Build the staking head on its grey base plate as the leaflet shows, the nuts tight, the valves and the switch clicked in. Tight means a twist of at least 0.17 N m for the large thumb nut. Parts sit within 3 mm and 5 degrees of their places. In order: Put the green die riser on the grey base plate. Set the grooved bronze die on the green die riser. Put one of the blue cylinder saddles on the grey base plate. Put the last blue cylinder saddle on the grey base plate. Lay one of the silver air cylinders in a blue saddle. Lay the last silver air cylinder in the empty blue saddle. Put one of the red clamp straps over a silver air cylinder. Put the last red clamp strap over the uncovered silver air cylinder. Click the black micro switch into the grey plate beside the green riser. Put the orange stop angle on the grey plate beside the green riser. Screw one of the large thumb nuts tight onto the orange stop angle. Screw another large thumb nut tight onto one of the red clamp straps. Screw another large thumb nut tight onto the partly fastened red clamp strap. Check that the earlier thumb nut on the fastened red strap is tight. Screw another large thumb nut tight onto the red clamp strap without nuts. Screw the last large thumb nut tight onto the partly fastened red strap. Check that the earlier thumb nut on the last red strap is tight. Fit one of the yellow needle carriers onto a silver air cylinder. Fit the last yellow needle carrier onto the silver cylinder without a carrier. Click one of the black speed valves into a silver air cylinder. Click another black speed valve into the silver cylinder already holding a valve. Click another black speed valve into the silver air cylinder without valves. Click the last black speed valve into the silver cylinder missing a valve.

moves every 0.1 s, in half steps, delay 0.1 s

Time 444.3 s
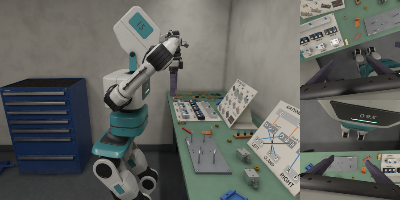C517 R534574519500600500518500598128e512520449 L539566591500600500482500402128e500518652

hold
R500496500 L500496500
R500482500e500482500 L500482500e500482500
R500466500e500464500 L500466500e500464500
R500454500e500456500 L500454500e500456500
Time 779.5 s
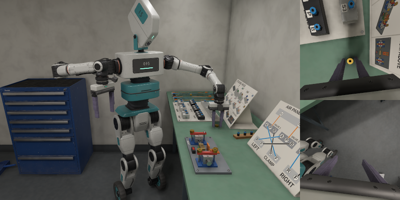C517 R438603515500600500443500418100e370547546 L615652578500600500600500499027e610567651

hold
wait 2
L499482499500498500500
L496464493500492500500
L484454471500472500500
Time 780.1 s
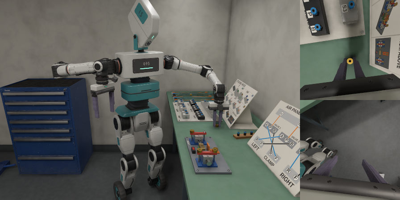C517 R438603515500600500443500418100e370547546 L615651578500600500600500499023e610567651

L468450448500450500500
L457456431500430500500e494496435
L450464421500418500500e487500422
L446468416500414500500e480504417
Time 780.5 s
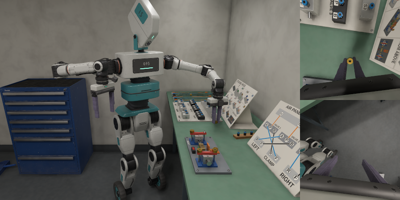C517 R438603515500600500443500418100e370547546 L609641568500600500594500534023e610565643

L448470415500414500500e474502417
L448472415500414500500e469500417
L448472415499414499500e464494418
L449470416499414499500e457494417
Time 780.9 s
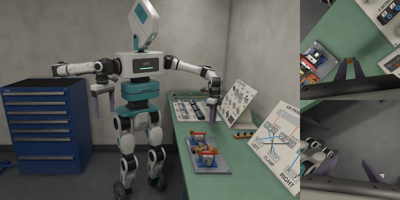C517 R438603515500600500443500418100e370547546 L598634549500600500554500584023e604566624

L449470416499414499500
L450474421500418500500
L454476425499424499500
L461486438499436499500
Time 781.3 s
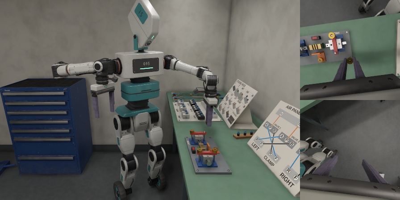C517 R438603515500600500443500418100e370547546 L586628531500600501493499600023e593564606

L469494449497448500500
L480504467497466500500
L488508481500480500500
L496506493
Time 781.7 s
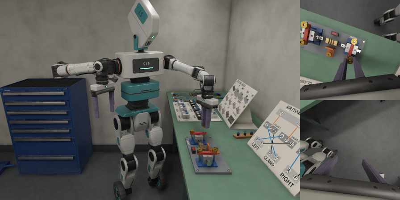C517 R438603515500600500443500418100e370547546 L579626520500600500455500589023e583562595

hold
hold
hold
hold
hold
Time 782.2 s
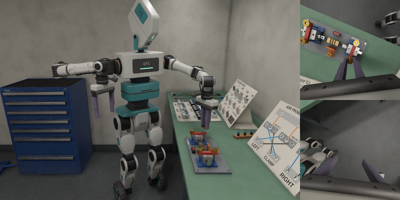C517 R438603515500600500443500418100e370547546 L579627519500600500451500587023e582562594

L500512500
L501524499499498501500
L499526499
L500518500
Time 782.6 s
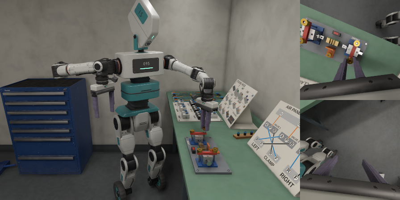C517 R438603515500600500443500418100e370547546 L579630519500600500451500587023e581563594

L500510500
hold
hold
hold
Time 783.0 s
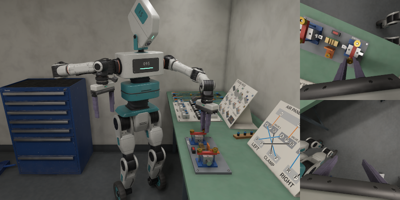C517 R438603515500600500443500418100e370547546 L579632519500600500451500587023e581565594

hold
hold
L500500500
L500504500
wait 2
L500504500500538500500
L500504500500576500500
L500504500500598500500
L500506500500610500500
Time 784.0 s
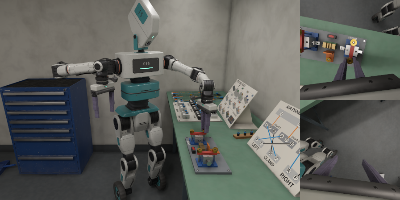C517 R438603515500600500443500418100e370547546 L579632519500600500476500597023e581564594

L500506500500616500500
L500506500500618500500
L500506500500618500500
L500506500500618500500
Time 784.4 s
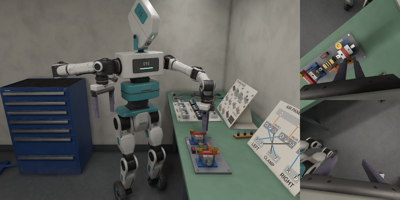C517 R438603516500600500443500418100e370547546 L579632519500600500558500582023e581563594

L500506500500618500500
L501506501500616500500
L501506501500616500500
L501506501500618500500
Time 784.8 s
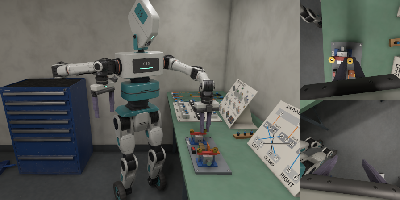C517 R438603516500600500443500418100e370547546 L579632519500600500600500507023e581562593

L501506501500618500500
L501506501500618500500
L501506501500616500500
L501506501500616500500
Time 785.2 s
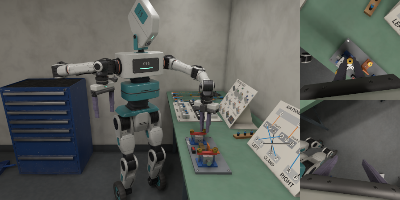C517 R438603515500600500443500418100e370547546 L579633519501600500569500427023e581561594

L503506500500618500500
L503506500500618500500
L503506500500616500500
L503506500500616500500
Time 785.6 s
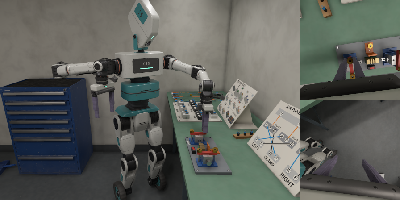C517 R438603516500600500443500418100e370547546 L578633519501600500488500401023e582560594

L503506500500618500500
L501506499500616500500
L501506499500604500500
L501506499500588500500
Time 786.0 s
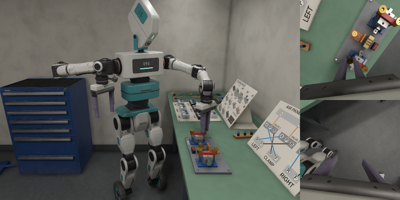C517 R438603516500600500443500418100e370547546 L579633519500600500416500446023e582559594

L501506499500554500500
hold
hold
hold
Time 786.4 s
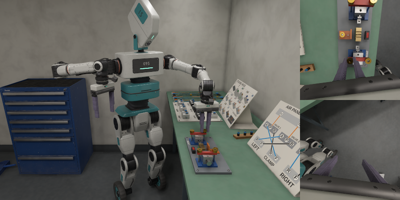C517 R438603516500600500443500418100e370547546 L579633519500600500401500485023e582559594

L501506499500500500510
L501506499500500500508
hold
hold
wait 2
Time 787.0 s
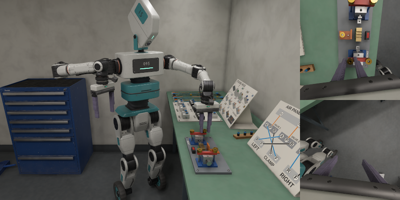C517 R438604515500600500443500418100e370547546 L579633519500600500401500485031e582559594

L499498501500482500500
L500500500500448500500
L500500500500416500500
L500500500500398500500
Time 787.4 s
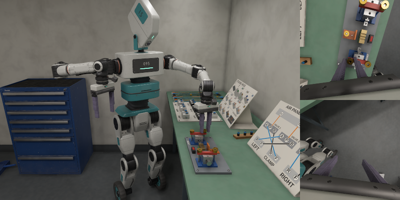C517 R438603515500600500443500418100e370547546 L579633519500600500409500459031e582559594

L500500500500390500500
L500502500500388500500
L500502500500388500500
L501500501500388500500
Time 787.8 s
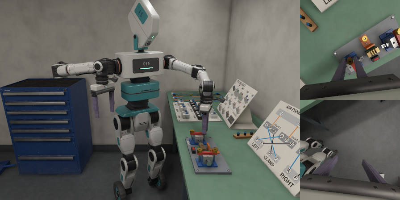C517 R438603515500600500443500418100e370547546 L579633519501600500468500405031e582559594

L501500501500388500500
L500500500500388500500e497510500
L497500500500388500500
L500500500500388500500
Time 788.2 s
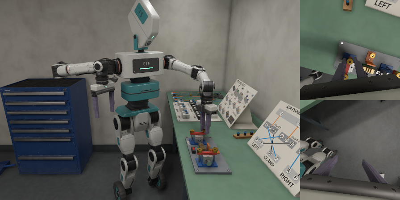C517 R438603515500600500443500418100e370547546 L579633519500600501551500414031e581561593

L500500500500388500500
L500500500500388500500
L500500500500388500500
L500500500500386500500
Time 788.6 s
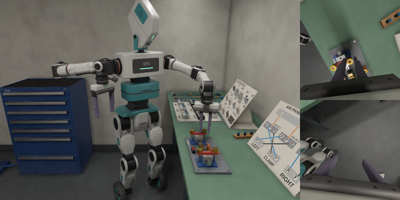C517 R438603515500600500443500418100e370547546 L579633519500600501598500481031e581562593

L500500500500386500500
L500500500500388500500
L500500500500388500500
L500500500500388500500
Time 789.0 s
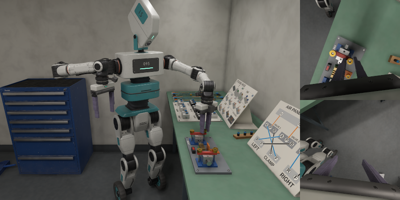C517 R438603515500600500443500418100e370547546 L579633519499600500578500562031e581562594

L500500500501388499500
L500500500501388499500
L499500499500388500500
L500500500500388500500
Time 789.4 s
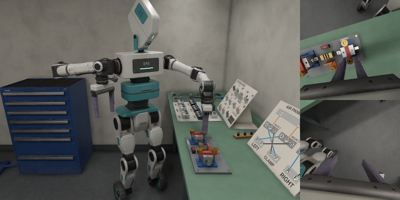C517 R438603515500600500443500418100e370547546 L579633519500600500504500600031e581563594

L501500501500388500500
L500500500500388500500
L500500500500394500500e496512498
L500500500500404500500
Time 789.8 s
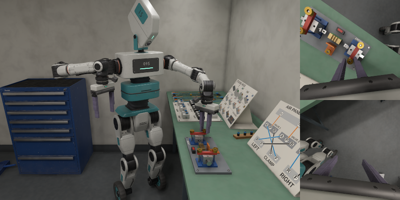C517 R438603515500600500443500418100e370547546 L579633519500600499428500569031e581564594

L500500500500432500483
L500500500500470500500
hold
L501500499500500500500
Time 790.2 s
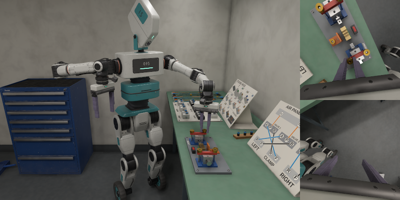C517 R438603515500600500443500418100e370547546 L579633519500600499406500535023e581566594

hold
hold
L500502500500520500500
L500502500500554500500
L500502500500582500500
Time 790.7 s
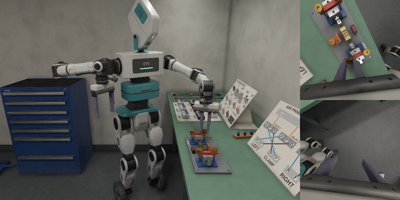C517 R438603515500600500443500418100e370547546 L579633519500600499409500541023e581566594

L500502500500600500500
L500502500500610500500
L500502500500614500500
L500502500500614500500
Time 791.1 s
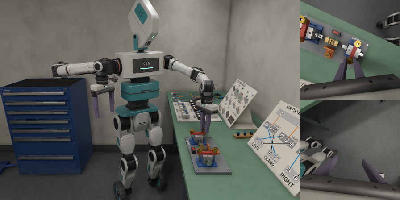C517 R438603515500600500443500418100e370547546 L579633519500600500458500591023e581564594

L500502500500612500500
L500502500500612500500
L500502500500614500500
L500502500500614500500
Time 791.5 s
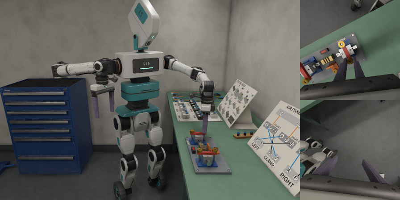C517 R438603515500600500443500418100e370547546 L579633519500600500542500591023e581563594

L500502500500612500500
L500502500500612500500
L500502500500612500500
L500502500499614501500
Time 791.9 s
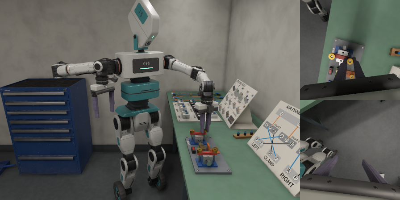C517 R438603515500600500443500418100e370547546 L579633519500600501596500528023e581562593

L500502500500614500500
L501502501500612500500
L500502500500612500500
L501502501500614500500
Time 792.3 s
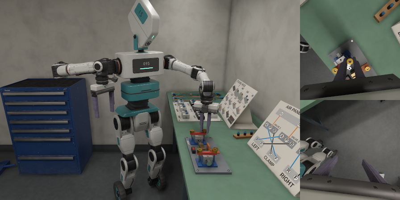C517 R438603515500600500443500418100e370547546 L579633519500600500584500446023e581561594

L500502500500614500500
L500502500500612500500
L501502499500612500500
L503502500500614500500
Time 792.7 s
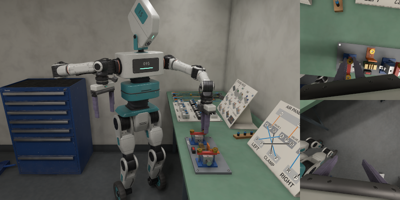C517 R438603515500600500443500418100e370547546 L579633519500600500514500401023e582560594

L501502499500614500500
L501502499500612500500
L501502499500612500500
L501502499500606500500
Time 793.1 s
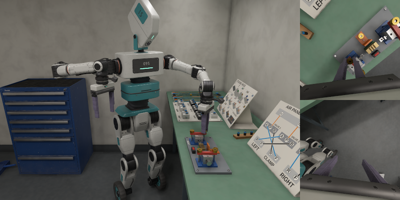C517 R438603516500600500443500418100e370547546 L579633519500600500434500425023e582560594

L501502499500594500500
L501502499500568500500
L501502499500532500500
hold
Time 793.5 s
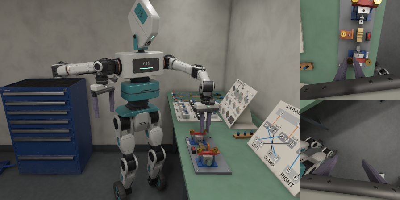C517 R438603516500600500443500418100e370547546 L579633519500600500401500484023e582559594

hold
L501502499500500500510
L501502499500500500508
hold
hold
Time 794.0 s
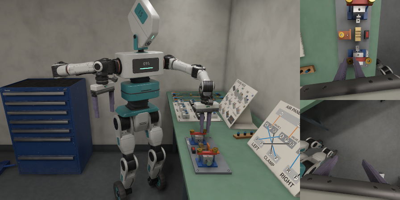C517 R438603515500600500443500418100e370547546 L579633519500600500401500488025e582559594

L499500501500492500500
L499498501500462500500
L500498500500430500500
L500500500500406500500
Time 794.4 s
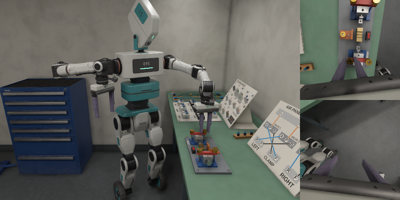C517 R438603515500600500443500418100e370547546 L579634519500600500403500476031e582559594

L500500500500394500500
L500500500500388500500
L500500500500388500500
L500500500500388500500
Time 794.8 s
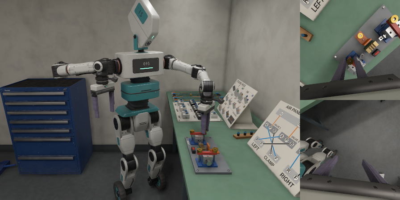C517 R438603515500600500443500418100e370547546 L579634519501600500448500415031e582559594

L500500500500386500500e499510501
L500500500500386500500
L500500500500388500500
L500498500500388500500
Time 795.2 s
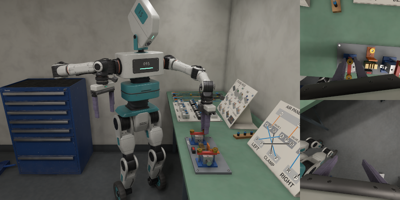C517 R438604515500600500443500418100e370547546 L579634519500600501530500405031e581561594

L500500500500386500500
L500500500500386500500
L500500500500388500500
L500500500500388500500
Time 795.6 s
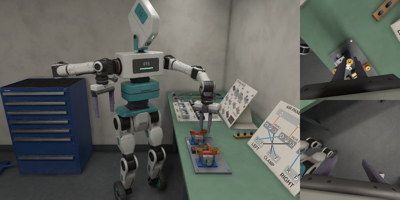C517 R438603515500600500443500418100e370547546 L579633519500600501592500461031e581561594

L500500500500388500500
L500500500500388500500
L500500500500386500500
L500500500500386500500
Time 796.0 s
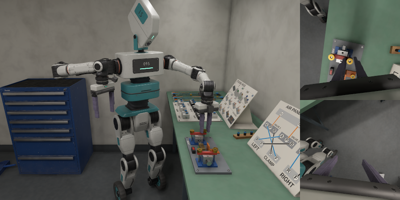C517 R438603515500600500443500418100e370547546 L579633519499600500594501534031e581562594

L500500500501388499500
L500500500501388499500
L499500499500386500500
L500500500500386500500
